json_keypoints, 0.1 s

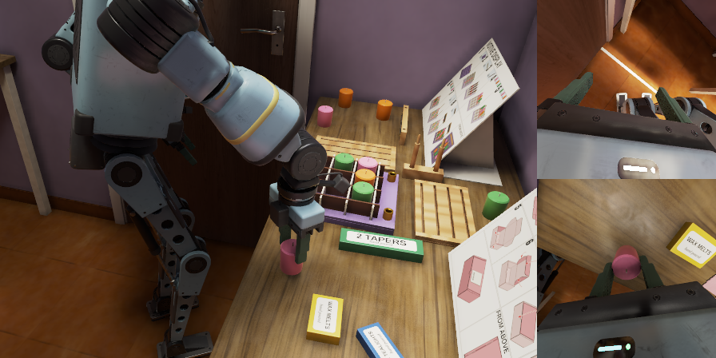R 158 -588 863, 1 0 -100, 14 -99 0, 46. L 138 196 638, 52 -16 -84, -18 -98 7, 110. Base. Camera -141 -1168 1447, 32 77 -55, 93 -37 3
{"right": {"points": [156.6, -588.1, 983.2, 153.4, -555.3, 863.3, 162.7, -620.2, 863.2]}, "left": {"points": [75.3, 214.7, 738.3, 125.9, 131.8, 642.4, 149.7, 259.2, 632.9]}, "base": [0.0, 0.0, 0.000]}

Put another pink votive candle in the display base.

{"right": {"points": [165.5, -579.4, 1016.3, 163.2, -551.4, 896.3, 171.2, -607.0, 896.3]}, "left": {"points": [75.2, 214.9, 738.2, 125.8, 132.0, 642.4, 149.6, 259.4, 632.9]}, "base": [0.1, -0.1, 0.000]}
